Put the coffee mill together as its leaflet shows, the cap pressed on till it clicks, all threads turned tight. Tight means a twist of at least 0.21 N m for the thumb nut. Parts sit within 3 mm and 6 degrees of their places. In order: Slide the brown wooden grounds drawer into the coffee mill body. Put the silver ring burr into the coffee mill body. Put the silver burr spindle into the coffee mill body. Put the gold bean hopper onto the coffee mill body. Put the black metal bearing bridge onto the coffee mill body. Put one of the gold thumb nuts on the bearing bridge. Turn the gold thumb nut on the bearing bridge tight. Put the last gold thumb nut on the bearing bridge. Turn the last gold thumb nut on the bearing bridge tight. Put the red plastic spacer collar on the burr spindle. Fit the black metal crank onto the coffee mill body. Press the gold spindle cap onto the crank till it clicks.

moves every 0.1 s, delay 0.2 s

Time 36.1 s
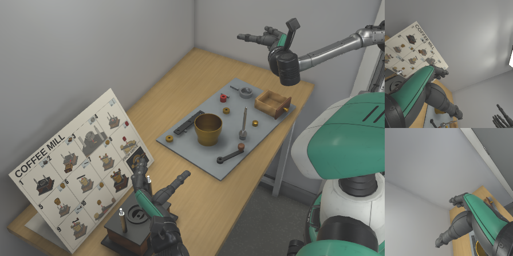C543 R544652512432511572572521566096t515488623i521606624m504606625r487607622l472604602e634638488 L483686415537482591591489460096t515512623i521394624m504394625r487393622l472396602e538755333

hold
R501496499e502495498 L501496500e499496496
R502488499e504485493 L501487499e498486490
R503479499500500501500e505474490 L502478499500500501500e498475486
R503473499e505468490 L502473499e498469485
R501472499e503467490 L501473499e499468486
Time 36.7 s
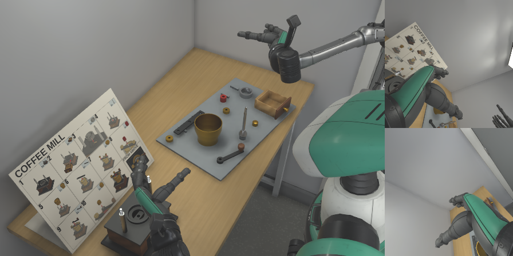C543 R544649511432511572572521566096t515488623i521606624m504606625r487607622l472604602e635635487 L483682415537482591591489460096t515512623i521394624m504394625r487393622l472396602e537753331

R499476500e501469492 L500477500e500470488
R498482501e499470493 L498482501e503473490
R497489501500500499500e497471495 L498489501500500499500e507476490
R498496501e497482497 L498497500e505486491
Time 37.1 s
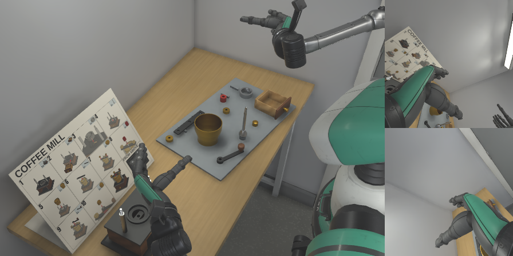C543 R545638511432510572572522565096t515488623i521606624m504606625r487607622l472604602e637622483 L483671415538482591591489460096t515512623i521394624m504394625r487393622l472396602e537740326

L499502500
hold
hold
hold
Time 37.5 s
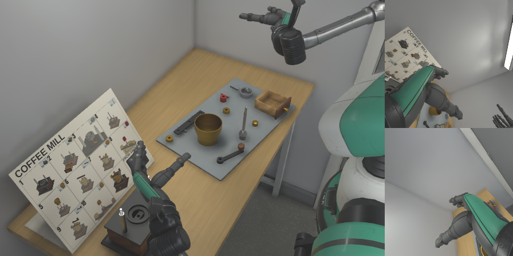C543 R544636511432511572573521565096t515488623i521606624m504606625r487607622l472604602e635614481 L483670415537482591591489460096t515512623i521394624m504394625r487393622l472396602e539733322

B500500502
B497501512
B494502528
B491503545
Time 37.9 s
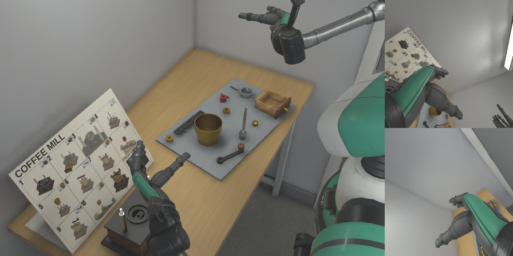C543 R543636511431511572572521566096t515488623i521606624m504606625r487607622l472604602e636615482 L483670414537482591591489461096t515512623i521394624m504394625r487393622l472396602e538733323

B489504558
B486504566
B486504568
B487504563
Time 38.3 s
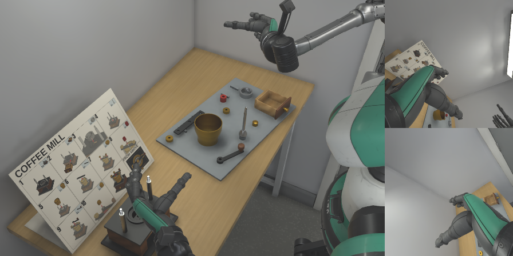C543 R532636501424511564564521574096t515488623i521606624m504606625r487607622l472604602e627615482 L483670398526482595595489471096t515512623i521394624m504394625r487393622l472396602e549733313

B490503553
B492502538
B496501521
hold
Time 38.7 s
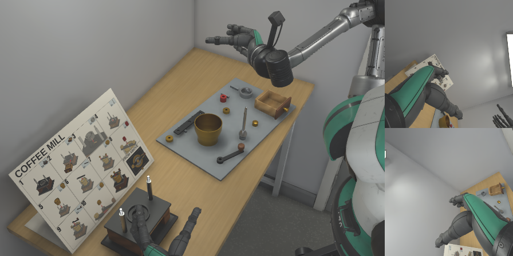C543 R517636482413511548549521585096t515488623i521606624m504606625r487607622l472604602e614615482 L488670371508482598599489490096t515512623i521394624m504394625r487393622l472396602e567733301

hold
hold
hold
hold
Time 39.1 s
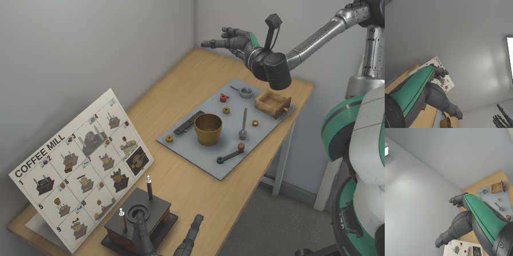C543 R515636480412511546547521586096t515488623i521606624m504606625r487607622l472604602e611615481 L489670368505482598599489492096t515512623i521394624m504394625r487393622l472396602e571733299

hold
Rr500497501
Ri501500500m501500500r500476499l501488505
Ri502500500m502500500r501442481l504457504
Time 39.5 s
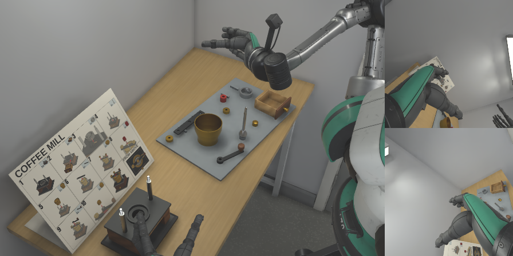C543 R515636480412511546547521586096t515488623i521606624m504606625r487607622l472604602e611615481 L489670368506482598599489492096t515512623i521394624m504394625r487393622l472396602e571733299

Ri502500500r502440455l507437481
Rr503462450l506450456
Rl503478459
Rr501499489l500499477
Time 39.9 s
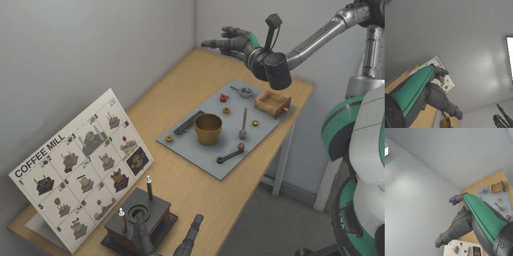C543 R515636480412511546547521586096t515488623i523605624m506606625r489543591l477548597e611615481 L489670368506482598599489492096t515512623i521394624m504394625r487393622l472396602e571733299

Rr500500498l500500494
R500500500r500501496l500500495
R499501500499500500500
R497505500496499499500
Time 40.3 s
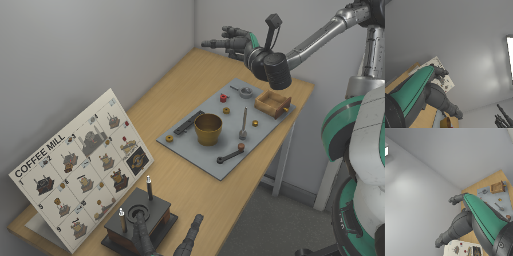C543 R515636480412511546547521586096t515488623i523606624m506606625r490540570l478538563e611615481 L489670368506482598599489492096t515512623i521394624m504394625r487393622l472396602e571733299

R495509500493498497500
R493514499489497496500e498505507
R491519498486495495500e497506508
R488523496482494494500e496509511
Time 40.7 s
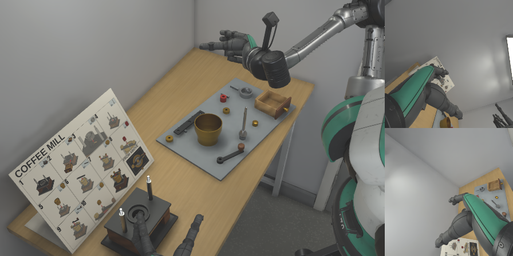C543 R513639480411516543546526585096t515488623i523606624m506606625r490541567l478539560e611616483 L489670368506482598599489492096t515512623i521394624m504394625r487393622l472396602e571733299

R486526492478493494500e494512513
R485528488475491494500e493515515
R484528483471490494500e494517517
R483526478467489495500e493519518
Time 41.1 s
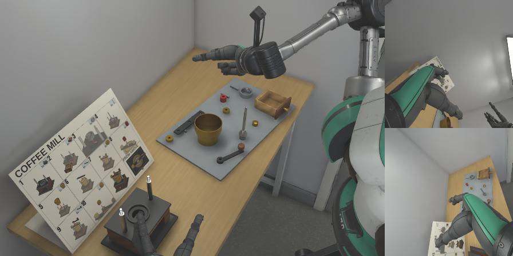C543 R508650476410533529542546578096t515488623i523606624m506606625r490541567l478539560e609619487 L489670368506482598599489492096t515512623i521394624m504394625r487393622l472396602e571733299

R482523472464488496500e492522519
R481516468460487498500e491525520
R481507465457487500500e491528521
R480496464454488503500e491531520
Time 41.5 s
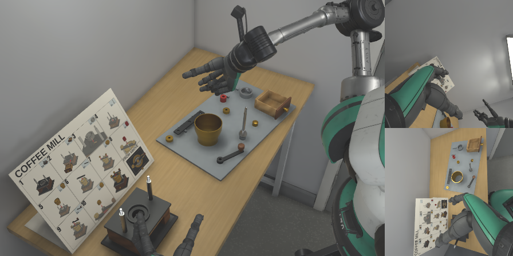C543 R501661465411545495535576555096t515488623i523606624m506606625r490541567l478539560e605626494 L489670368506482598599489492096t515512623i521394624m504394625r487393622l472396602e571734299

R479484466451490506500e491534519
R479470471449492509500e491537518
R479457480448494512500e492538517
R480447492447496514500e492540515
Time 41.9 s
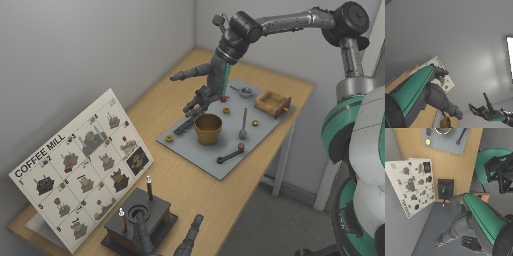C543 R492657449413523457526596499096t515488623i523606624m506606625r490541567l478539560e601638501 L489670368506482598599489492096t515512623i521394624m504394625r487393622l472396602e571734299

R482439506447499516500e493542513
R485436521448502516500e494540510
R489436536449506516500
R494440550452511516500
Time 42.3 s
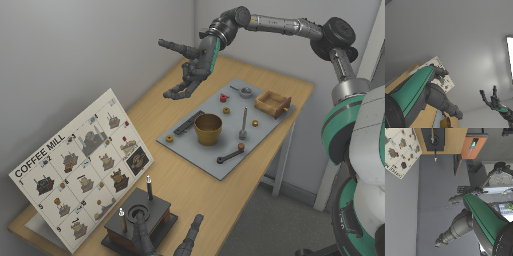C543 R484632447415471456510573433096t515488623i523606624m506606625r490541567l478539560e598653507 L489670368506482598599489492096t515512623i521394624m504394625r487393622l472396602e571733299

R499448561455516515500
R503458568460520512500
R507469567468524508500e504525501 Le500500499
R509480558478528503500e504517500
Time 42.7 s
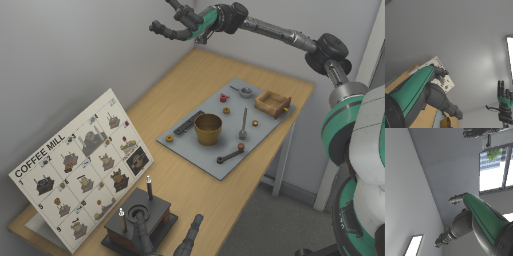C543 R482607470421439503485515402096t515488623i523606624m506606625r490541567l478539560e597667509 L489670368506482598599489492096t515512623i521394624m504394625r487393622l472396602e571733299

R510492544488529496500e504512500
R513498532497528491500e502507500
R512506525504527486500e501502500
R510516526506525480500e501500500
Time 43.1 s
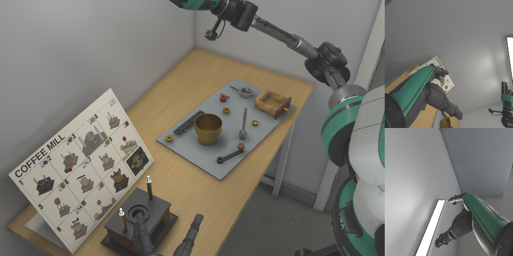C543 R485601494432445548449490415096t515488623i523606624m506606625r490541567l478539560e599674510 L489670368506482598599489492096t515512623i521394624m504394625r487393622l472396602e571733299

R508528532504522475500e501501500
R507545544499519469500
R508570560490515464500
R514595575479512461500e509519499
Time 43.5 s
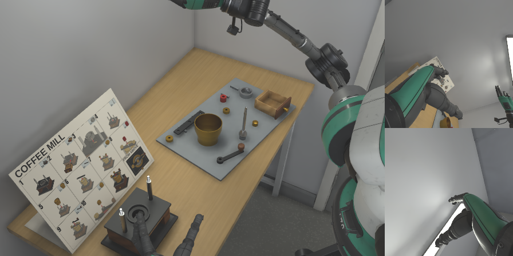C543 R489610507437461567424515437096t515488623i523606624m506606625r490541567l478539560e599675510 L489670368506482598599489492096t515512623i521394624m504394625r487393622l472396602e571733299

R524614580470509461500e514524497
R536618572465508465500e517524496
R548607557464507472500e520521495
R556598543465506475500e522517495
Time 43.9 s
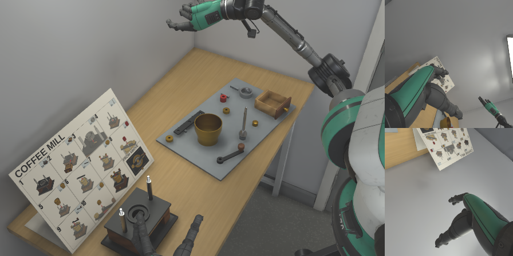C543 R496653538442519579430537439096t515488623i523606624m506606625r490541567l478539560e603684509 L488670368506482598599489492096t515512623i521394624m504394625r487393622l472396602e571734299

R560583531468505480500e522513495
R562571521470504483500e522511494
R561558515473504487500e522508494
R558546510476503490500e521506493
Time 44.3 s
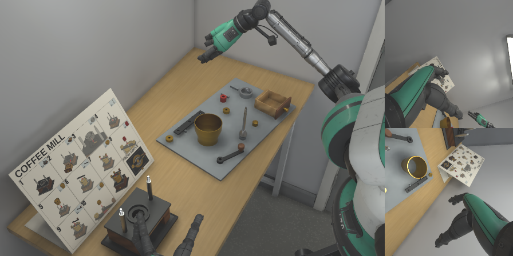C543 R520694554461569561436528428096t515488623i523606624m506606625r490541567l478539560e612692507 L489670368506482598599489492096t515512623i521394624m504394625r487393622l472396602e571733299

R555537506479503492500e520503494
R549527503482502494500e517501495
R542520501485502496500e515501495
R534515500488502497500e512500496
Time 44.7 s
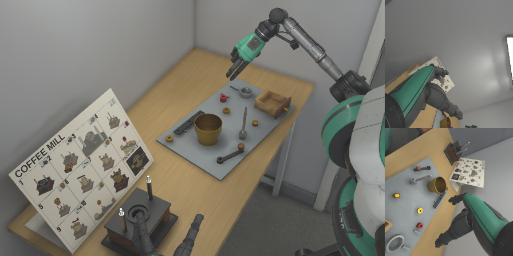C543 R545714557473590535437511423096t515488623i523606624m506606625r490541567l478539560e621695504 L489670368506482598599489492096t515512623i521394624m504394625r487393622l472396602e571733299

R527510500491502498500e510499497
R520506500494501498500e507498498
R512503500497501499500
hold
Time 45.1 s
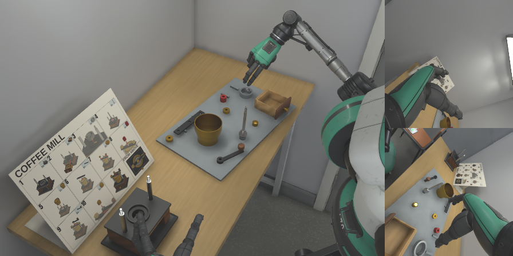C543 R559719556477595521435501424096t515488623i523606624m506606625r490541567l478539560e626696502 L489670368506482598599489492096t515512623i521394624m504394625r487393622l472396602e571733299

hold
hold
R500500500
hold
R506495500
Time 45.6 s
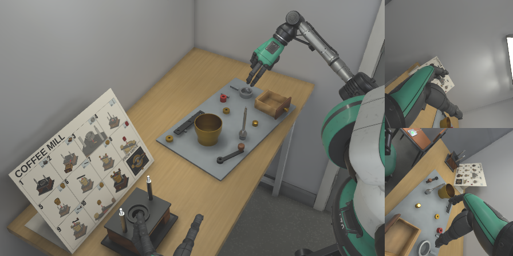C543 R561720556478596519435500424096t515488623i523606624m506606625r490541567l478539560e627696502 L489670368506482598599489492096t515512623i521394624m504394625r487393622l472396602e571733299

R513490501
R525498502499500500500
R536512502
R542525503
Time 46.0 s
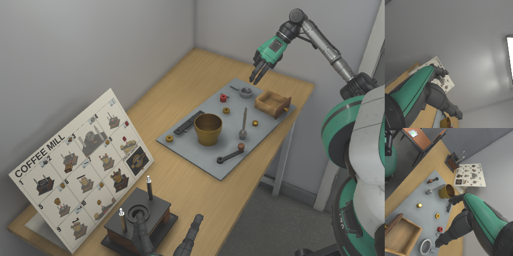C543 R564718556477595520435500424096t515488623i523606624m506606625r490541567l478539560e628696501 L489670368506482598599489492096t515512623i521394624m504394625r487393622l472396602e571733299

R541531504
R534533504
R525533504e509505493
R513529504
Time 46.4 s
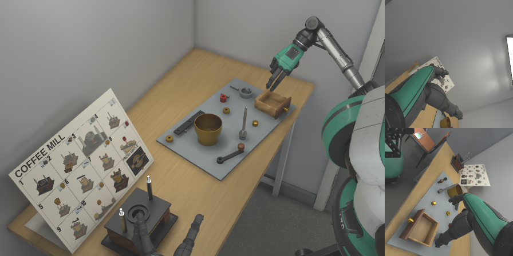C543 R581728558477596519435499424096t515488623i523606624m506606625r490541567l478539560e634700497 L489670368506482598599489492096t515512623i521394624m504394625r487393622l472396602e571733299

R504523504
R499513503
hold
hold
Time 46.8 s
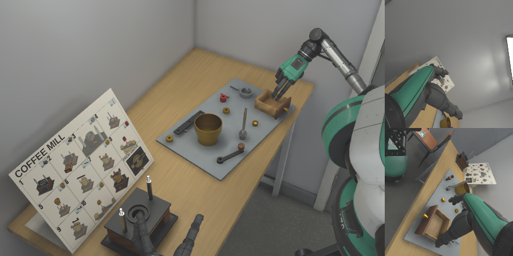C543 R586740559477596518435499424096t515488623i523606624m506606625r490541567l478539560e636702495 L489670368506482598599489492096t515512623i521394624m504394625r487393622l472396602e571733299

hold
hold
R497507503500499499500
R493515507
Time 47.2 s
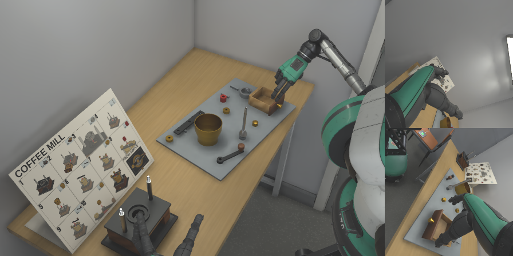C543 R585740560478596519435499424096t515488623i523606624m506606625r490541567l478539560e636702495 L489670368506482598599489492096t515512623i521394624m504394625r487393622l472396602e571733299

R490521510
R489524511501499500500
R490526510
R492525508
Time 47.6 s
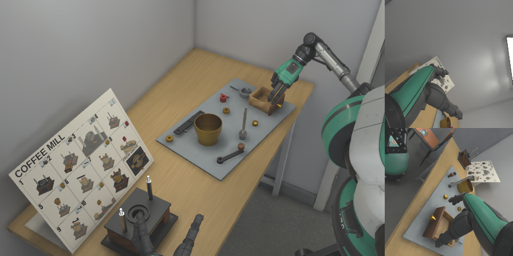C543 R582747563478596518436500423096t515488623i523606624m506606625r490541567l478539560e632702497 L489670368506482598599489492096t515512623i521394624m504394625r487393622l472396602e571733299

R495520505
R497514503
R499508501
hold
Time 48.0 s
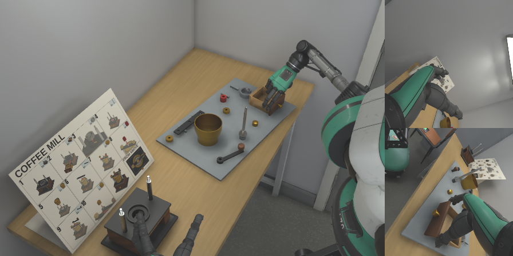C543 R579756566478596518437500423096t515488623i523606624m506606625r490541567l478539560e625702500 L489670368506482598599489492096t515512623i521394624m504394625r487393622l472396602e571733299

R500501500i501499500
Ri501496501m500497500
Rm500492500
Ri500497501m500488500
Rm500488500
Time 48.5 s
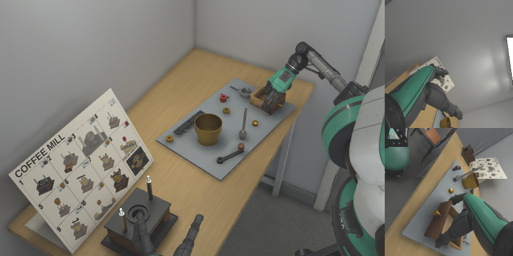C543 R579757566478596519436501423096t515487623i524605624m506606625r490541567l478539560e624702500 L489670368506482598599489492096t515512623i521394624m504394625r487393622l472396602e571733299

Rt500512503i499491502m500499500r500500498l501501499
Rt501523505i499485503m500497501r500500497l501500497
Rt501532504i499481503m500493500l501500497
Rt501531504r500500497l501500497
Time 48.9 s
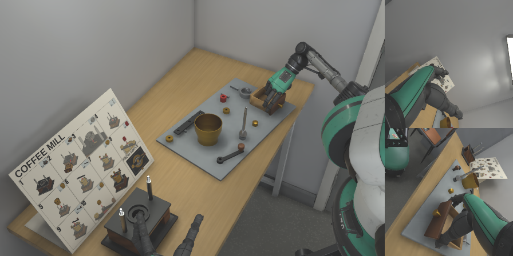C543 R579757566478596519436501423096t515488623i524604625m506593625r490541566l479539559e624702500 L489670368506482598599489492096t515512623i521394624m504394625r487393622l472396602e571733299

R500500500t502534503i499479502m500490499r500500497l501500497
R500498500r500500497
R500494500r500500497l500500498
R499489500
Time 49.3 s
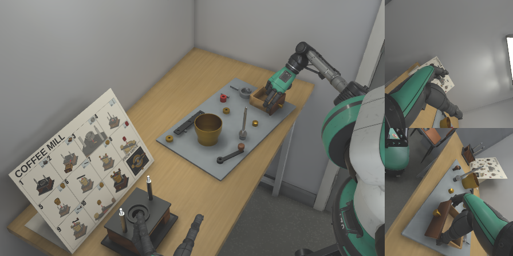C543 R579757566478596519436501423090t514491624i524600625m506592626r490540562l479539556e624702500 L489670368506482598599489492096t515512623i521394624m504394625r487393622l472396602e571733299

R499485500m500490499r500500497l500501498
R500483500
R500484499
R500490500m499490499r499501498l500501499
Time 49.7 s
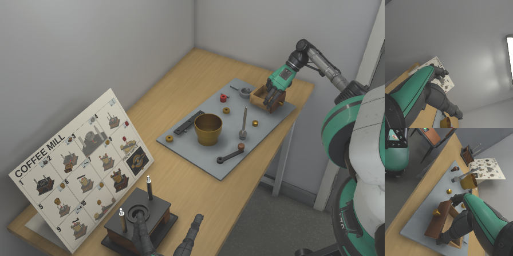C543 R579755566478596519436501423089t514492624i524599625m506592626r491540560l479539554e625702500 L489670368506482598599489492096t515512623i521394624m504394625r487393622l472396602e571733299

hold
R500499500
Rt503532503r500502499l500501499
hold
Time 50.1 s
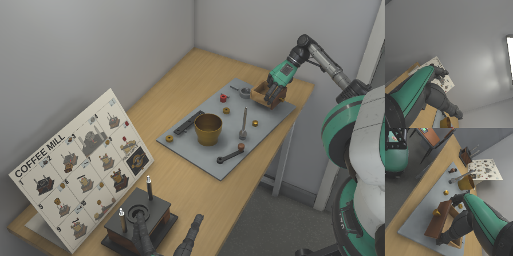C543 R579750566478596519436501423089t514492624i524599625m506592626r490541557l479541552e626701500 L489670368506482598599489492096t515512623i521394624m504394625r487393622l472396602e571733299

hold
hold
R499499500
hold
hold
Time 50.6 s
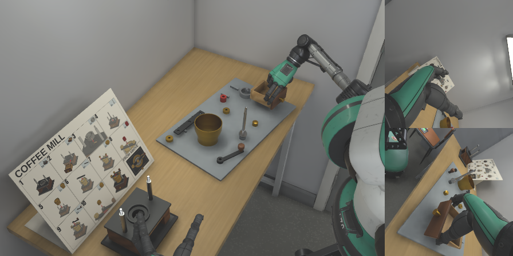C543 R579750566478596519436501423089t515492624i524599625m506592626r490543556l478542551e626701500 L489670368506482598599489492096t515512623i521394624m504394625r487393622l472396602e571733299

hold
R498487497502500499500
R495473494504500497500e514496496
R490461486505500496500t501532503e518496494
R484457478506500495500e517497494
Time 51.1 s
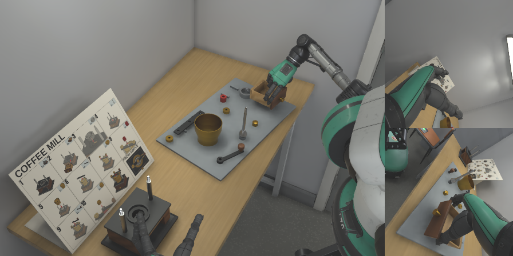C543 R578748566479596520436502423089t515492624i524599625m506592626r490543556l478542551e627701500 L489670368506482598599489492096t515512623i521394624m504394625r487393622l472396602e571733299

R479458471505500495500
R476463466504500497500
R474467463502499499500
R474470461
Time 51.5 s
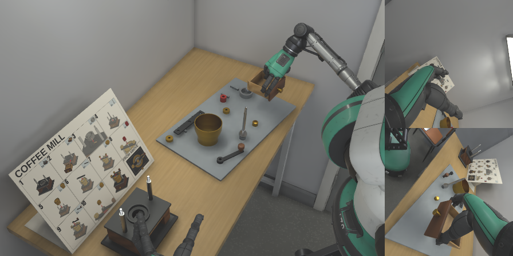C543 R573731558485595528437512424089t515492624i524599625m506592626r490543556l478542551e634700497 L489670368506482598599489492096t515512623i521394624m504394625r487393622l472396602e571733299

R474474459500498500500
R474477458499498501500e501501499
R474480456498498502500
R474483455497498503500t500531503i500482502
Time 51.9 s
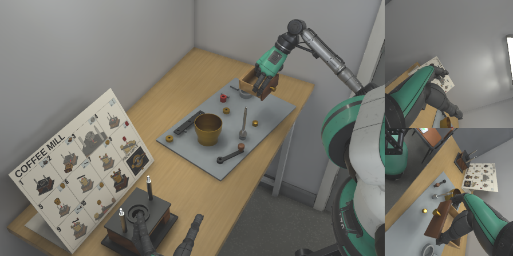C543 R562719542486594530438516423089t515492624i524599625m506592626r490543556l478542551e635701496 L489670368506482598599489492096t515512623i521394624m504394625r487393622l472396602e571733299

R474486454497498503500
R475488453497498503500
R475491452497498503500e496500502
R475493452496497503500e496499503
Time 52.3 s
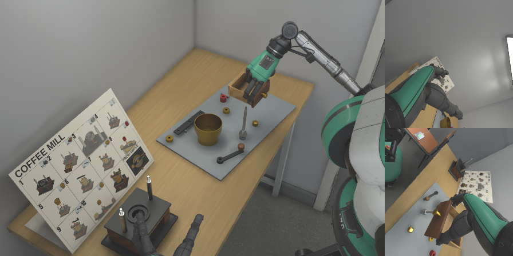C543 R551712523483595528440512421089t514492624i524598625m506592626r490543556l478542551e634702496 L489670368506482598599489492096t515512623i521394624m504394625r487393622l472396602e571733299

R476496452496497503500e494499503
R476497451496498504500t503531503m499490500e493500503
R477500450496498504500e493500503
R477503450495498503500e492498505
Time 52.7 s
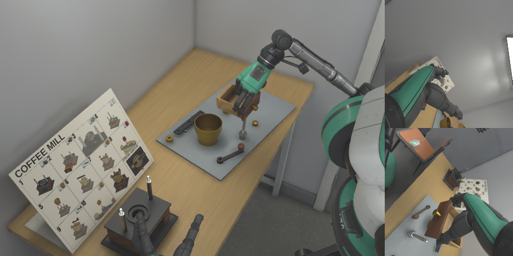C543 R541709503479595523442507419089t513492624i525598625m506592626r490543556l478542551e632702497 L489670368506482598599489492096t515512623i521394624m504394625r487393622l472396602e571733299

R477504451495497503500e490495507
R478506451495497503500
R479508451495498503500
R479510451495498503500
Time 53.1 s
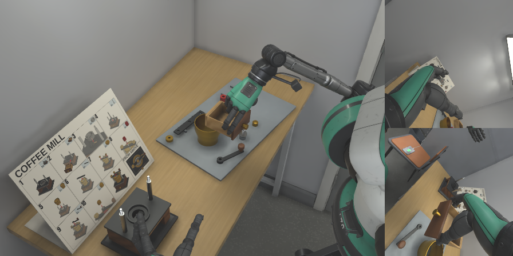C543 R532710482475595517444500417089t514492624i525598625m506592626r490543556l478542551e629700499 L489670368506482598599489492096t515512623i521394624m504394625r487393622l472396602e571733299

R480512451495498503500
R481514451495498503500e480483511
R481515452495498502500e476477513
R481517452495497502500t503530503e469472513
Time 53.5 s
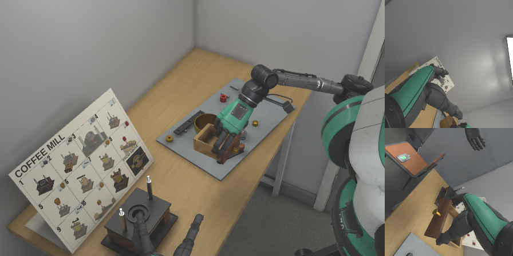C543 R524714461472595510446493416089t514492624i525598625m506592626r490543556l478542551e622697503 L489670368506482598599489492096t515512623i521394624m504394625r487393622l472396602e571733299

R481519452496498502500
R481521453497498502500
R481522454498498502500
R482524455
